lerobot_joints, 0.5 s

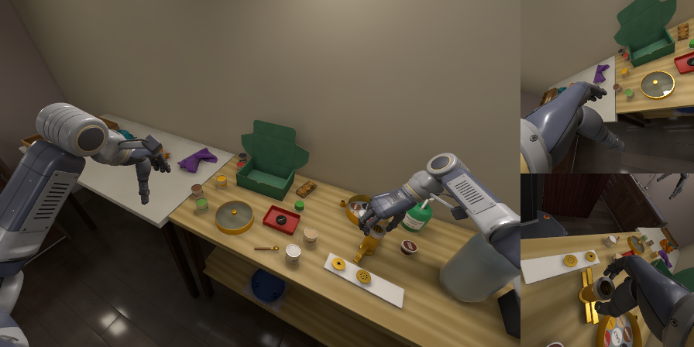R joints 42 77 -80 39 111 -94 -104, 559 -305 842, 2 1 -100, -18 98 1, 56, tips 15 11 125, 24 82 125, 6 82 125, -10 40 66, -21 39 59. L joints 58 71 -51 101 57 -97 23, 518 308 1015, 0 0 -100, -100 0 0, 96, tips 15 12 123, 21 -106 124, 4 -106 125, -13 -107 122, -28 -104 102. Torso joints 515. Base. Camera 121 8 1388, 77 7 -63, 9 -100 0
{"right_j1.pos": 41.5, "right_j2.pos": 77.1, "right_j3.pos": -79.7, "right_j4.pos": 38.6, "right_j5.pos": 110.8, "right_j6.pos": -94.2, "right_j7.pos": -103.9, "right_grip.pos": 59, "right_thumb_x.pos": 15.0, "right_thumb_y.pos": 11.0, "right_thumb_z.pos": 124.5, "right_index_x.pos": 23.7, "right_index_y.pos": 82.4, "right_index_z.pos": 125.3, "right_middle_x.pos": 6.5, "right_middle_y.pos": 82.2, "right_middle_z.pos": 125.5, "right_ring_x.pos": -9.6, "right_ring_y.pos": 40.2, "right_ring_z.pos": 65.7, "right_little_x.pos": -21.0, "right_little_y.pos": 39.3, "right_little_z.pos": 59.4, "left_j1.pos": 57.7, "left_j2.pos": 71.3, "left_j3.pos": -51.1, "left_j4.pos": 100.9, "left_j5.pos": 56.5, "left_j6.pos": -96.9, "left_j7.pos": 23.4, "left_grip.pos": 100, "left_thumb_x.pos": 15.1, "left_thumb_y.pos": 12.0, "left_thumb_z.pos": 123.1, "left_index_x.pos": 21.1, "left_index_y.pos": -105.7, "left_index_z.pos": 124.2, "left_middle_x.pos": 4.0, "left_middle_y.pos": -106.2, "left_middle_z.pos": 125.3, "left_ring_x.pos": -12.5, "left_ring_y.pos": -106.9, "left_ring_z.pos": 121.5, "left_little_x.pos": -28.1, "left_little_y.pos": -104.4, "left_little_z.pos": 102.2, "t1.pos": 515.0, "forward.pos": 0.0, "left.pos": 0.0, "turn_left.pos": 0.0}

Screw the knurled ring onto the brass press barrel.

{"right_j1.pos": 40.6, "right_j2.pos": 77.5, "right_j3.pos": -80.2, "right_j4.pos": 37.6, "right_j5.pos": 110.3, "right_j6.pos": -94.6, "right_j7.pos": -103.8, "right_grip.pos": 35, "right_thumb_x.pos": 15.0, "right_thumb_y.pos": 23.1, "right_thumb_z.pos": 124.5, "right_index_x.pos": 23.7, "right_index_y.pos": 70.1, "right_index_z.pos": 125.3, "right_middle_x.pos": 6.5, "right_middle_y.pos": 69.9, "right_middle_z.pos": 125.5, "right_ring_x.pos": -9.6, "right_ring_y.pos": 40.2, "right_ring_z.pos": 65.4, "right_little_x.pos": -21.7, "right_little_y.pos": 39.4, "right_little_z.pos": 59.0, "left_j1.pos": 57.7, "left_j2.pos": 71.3, "left_j3.pos": -51.1, "left_j4.pos": 100.9, "left_j5.pos": 56.5, "left_j6.pos": -96.9, "left_j7.pos": 23.4, "left_grip.pos": 100, "left_thumb_x.pos": 15.1, "left_thumb_y.pos": 12.0, "left_thumb_z.pos": 123.1, "left_index_x.pos": 21.1, "left_index_y.pos": -105.7, "left_index_z.pos": 124.2, "left_middle_x.pos": 4.0, "left_middle_y.pos": -106.2, "left_middle_z.pos": 125.3, "left_ring_x.pos": -12.5, "left_ring_y.pos": -106.9, "left_ring_z.pos": 121.5, "left_little_x.pos": -28.1, "left_little_y.pos": -104.4, "left_little_z.pos": 102.2, "t1.pos": 515.0, "forward.pos": 0.0, "left.pos": 0.1, "turn_left.pos": 0.0}
